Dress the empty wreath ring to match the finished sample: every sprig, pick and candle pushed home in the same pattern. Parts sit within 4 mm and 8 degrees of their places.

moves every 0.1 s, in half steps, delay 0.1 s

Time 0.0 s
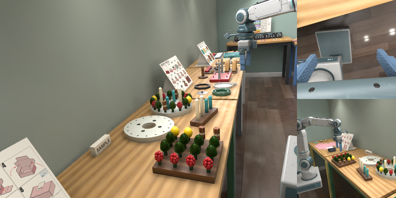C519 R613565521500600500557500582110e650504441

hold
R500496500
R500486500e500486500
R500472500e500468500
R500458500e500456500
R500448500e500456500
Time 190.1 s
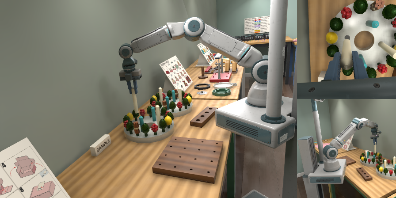C519 R471589549502600509597500476020e556515538

R500542496e496512509
R501544497
R502542499
R503544501
R502544499
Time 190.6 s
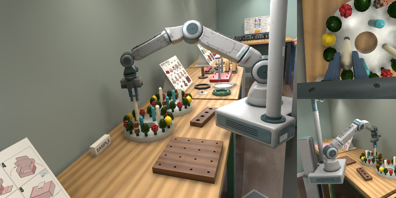C519 R471601548502600509597500475020e554519540

R500544500
R500540500
R500538500
R502530499
R502516499
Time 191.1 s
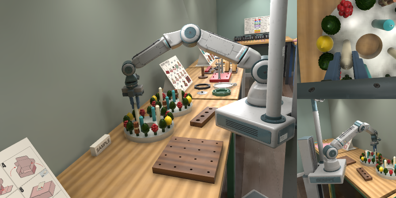C519 R471611549502600509597500475020e552522540

hold
R500504500
hold
R500504500500500500513
hold
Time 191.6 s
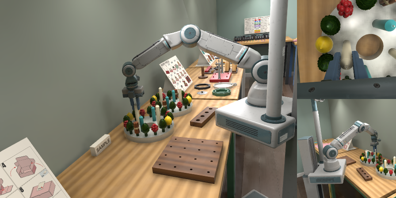C519 R471611549502600509597500476025e552522540

hold
hold
hold
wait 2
R500484500
R500464500
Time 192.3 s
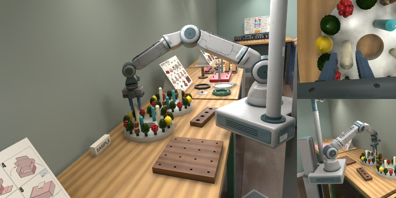C519 R471612548502600509597500476033e552522540

R503440501
R508424498500500500540
R531424491500500500540e537448502
R556432483500500500540
R579446478500500500538
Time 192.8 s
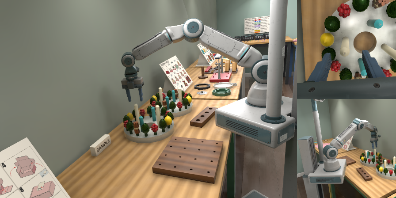C519 R475595547501600509597501476082e560510540

R590458474
R596472472499500498500
R597480471
R600486472
R599490470
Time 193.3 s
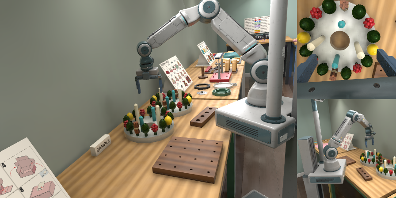C519 R499587540501600509597501476110e580491535

R596494472
R587496473
R567498482
R545498486
R523500493
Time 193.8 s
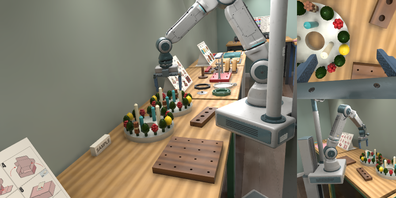C519 R521586533501600509597501476110e595481528

hold
hold
hold
hold
hold
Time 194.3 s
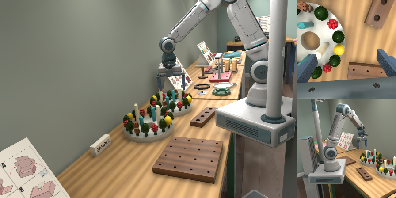C519 R523586532502600509597500476110e596481528

hold
hold
hold
hold
hold
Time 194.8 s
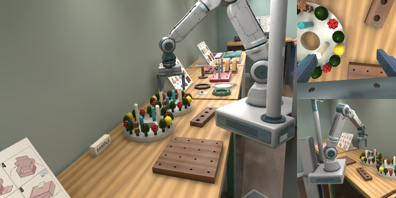C519 R523586532502600509597500476110e596481528

hold
hold
hold
hold
hold
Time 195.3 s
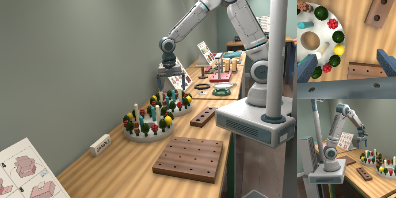C519 R523586533502600509597500476110e596481528

done
